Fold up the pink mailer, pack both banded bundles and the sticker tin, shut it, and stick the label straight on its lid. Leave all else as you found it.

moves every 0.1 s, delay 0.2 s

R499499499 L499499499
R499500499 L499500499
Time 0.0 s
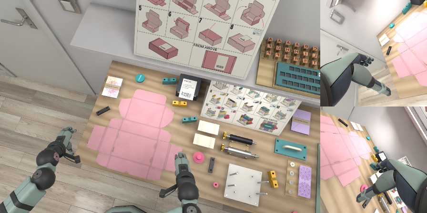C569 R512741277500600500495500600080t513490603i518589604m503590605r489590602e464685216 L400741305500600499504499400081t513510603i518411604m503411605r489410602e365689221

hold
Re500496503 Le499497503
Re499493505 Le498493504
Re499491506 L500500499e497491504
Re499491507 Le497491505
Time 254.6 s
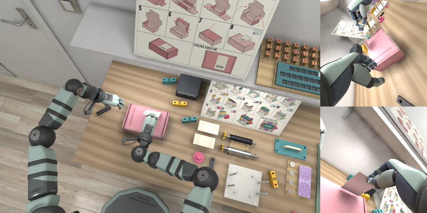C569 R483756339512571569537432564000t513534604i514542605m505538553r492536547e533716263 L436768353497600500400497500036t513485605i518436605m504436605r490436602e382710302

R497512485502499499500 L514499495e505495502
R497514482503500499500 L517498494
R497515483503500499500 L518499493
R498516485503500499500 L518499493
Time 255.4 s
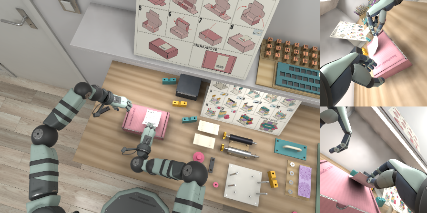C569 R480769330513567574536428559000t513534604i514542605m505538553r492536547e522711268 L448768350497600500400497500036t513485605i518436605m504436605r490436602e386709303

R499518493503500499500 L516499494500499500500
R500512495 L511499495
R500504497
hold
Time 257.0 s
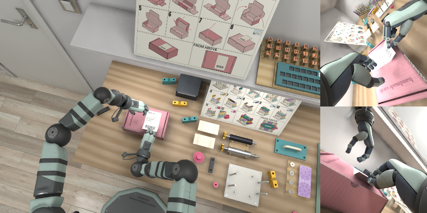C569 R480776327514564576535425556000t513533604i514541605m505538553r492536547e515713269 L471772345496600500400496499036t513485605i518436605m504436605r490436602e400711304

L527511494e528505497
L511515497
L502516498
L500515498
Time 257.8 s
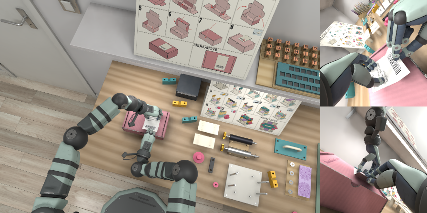C569 R480776327514563576535425556000t513533604i514542605m505538553r492536547e515714269 L483780343498600500400498499035t513485605i518438605m504438604r490436602e412716303

L498508498i499497501m499497502
L498510498
L497513499m499496502
L497513499i500495501m500495502
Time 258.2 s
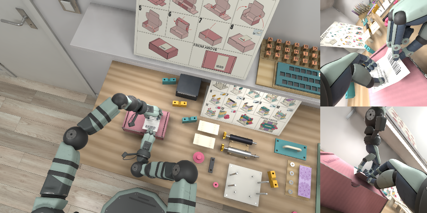C569 R480776327514563576535425556000t513534604i514542605m505538553r492536547e515714269 L484780343499600500400499500034t513485605i518439605m503439604r490436602e412716303

Lm500494502
Li500494501
Lm500493502
Rt503507498i501492497 Li500493502
R500499500t501502499i500497499 Lm500492503
R501498501t500499500i500501500 Li499492502
R501497501 Li499491501m500492502
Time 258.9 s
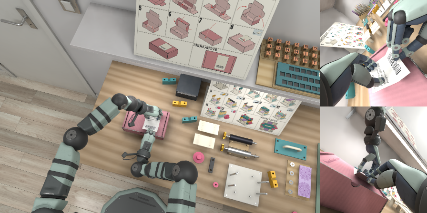C569 R480776327514563576535425556000t513534604i514542605m505538553r492536547e515714269 L484780343499600500400499500034t513485605i518439605m503438605r490436602e412716302

R501497500t501499500i500501500
R500497498t501499500i500502500 Li499491500
R500497496t501497500i499504500 Li499491500m500492502
R499498494t501495500i499508500m500499502r500499502 Li499490500
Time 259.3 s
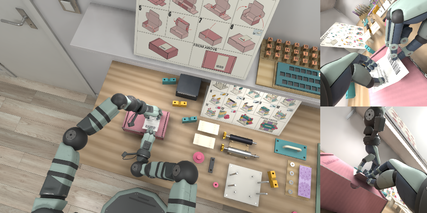C569 R480775327514563576535425556000t512531604i514543605m505538553r492536547e516713269 L483779343500600500400500500035t513485605i518438606m503437605r490436602e412716302

R499498492t501495499m500498504r500498505
R498498491t501496499m500499506r500498506 Li499491501m499491503
R498498491t501498500i500503501m500500504r500498506
R500499494t500501501m500500502
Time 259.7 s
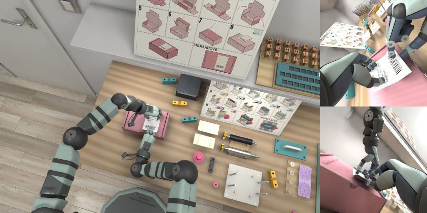C569 R479775325514563576535425556005t513525604i513550605m505536556r492535550e515712270 L483780343499600500400499500036t513485605i517436605m504437605r490436602e411716303

R501499495m500500502r500500503
R500499494 Li500493501
R500499493t500502500m500500502
Rm500500502
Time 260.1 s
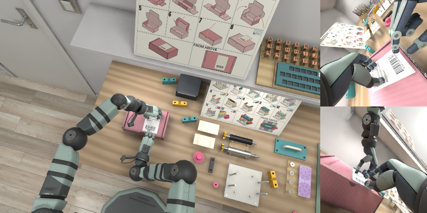C569 R478774322514563576535425556006t513525605i513552606m505536559r492534555e514711270 L483780343500600501400500500037t513485605i517436605m503436605r490436602e411716302

R501500499
Rm500500502 L499514498
Rm500501501 Li501493501
Li501493500
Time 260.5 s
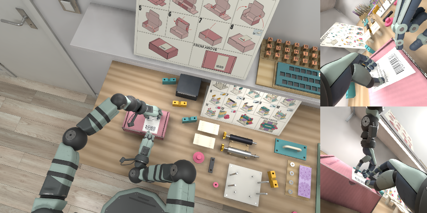C569 R478773321514563576535425556005t513527605i513552606m505536562r492534555e514710270 L483779343500600501400500500036t513485605i517436606m503436605r490436602e411716303

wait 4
R502501502 Li501494501m499491503
hold
hold
hold
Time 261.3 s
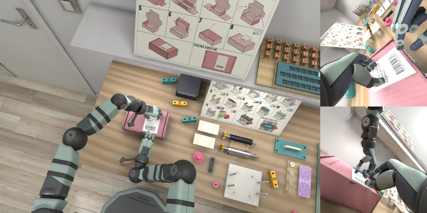C569 R478774321514563576535425556005t513527605i513552606m505537562r492534555e514711270 L483780343500600501400500499037t513485605i518436605m504437605r490436602e412716302

R504498496497499498500 L499502498
R506495493495497496500 L500491496
R507493491494497495500 L499488487i500499500
R506492489494497495500 L496490477i499505500m500501500
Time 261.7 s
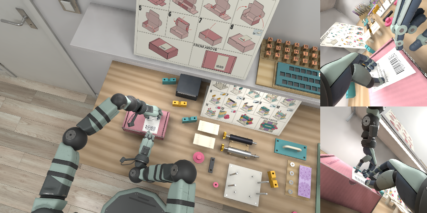C569 R479773320514565574533426559005t513527605i513552606m505537562r492534555e516709269 L483779343498600500400498499041t513485605i518431606m503433606r490436602e411715303

R505492488494496495500 L494498480i499506499m501506498
R505492489494496495500 L496505490m501507498e496509499
R507494490494497495500 L499512497m500505498
R509494491494497495500e516493496 L501516499m500503499
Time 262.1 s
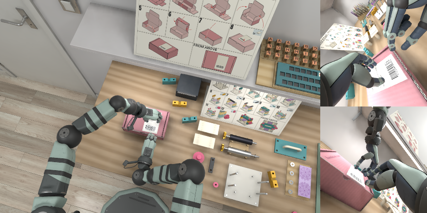C569 R481770316515571569525430567005t513527605i513552606m505537562r492534555e522704268 L482777337497600500400497499039t513485605i518435606m503432607r490436602e404716303

R514492493495498497500 L501511499
R520490495497500499500 L498506499
R523491497497500501500 L498498498m500498501
R524491497497500501500 L497490495i500498501m500498501
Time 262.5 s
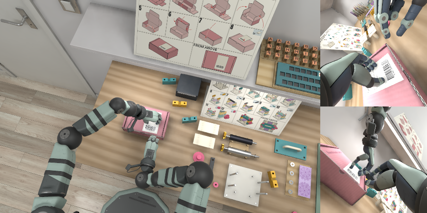C569 R486767312517575564519434573005t513527605i513552606m505537562r492534555e530700265 L482780336498600500400498499035t513485605i517438605m503438604r490436602e405718303

R523490496497500501500 L496487486
R521489495498500501500 L495490478
R513493496 L495499481i500501500
L497506491
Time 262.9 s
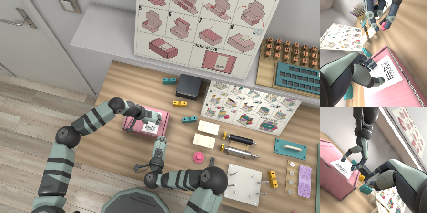C569 R496764311515578560520438576005t513527605i513552606m505537562r492534555e540695259 L481776333497600500400497499037t513485605i517435606m503436605r490436602e400717303

L499513498
L499517500
L500511499
R500499498 L498508498i500498500
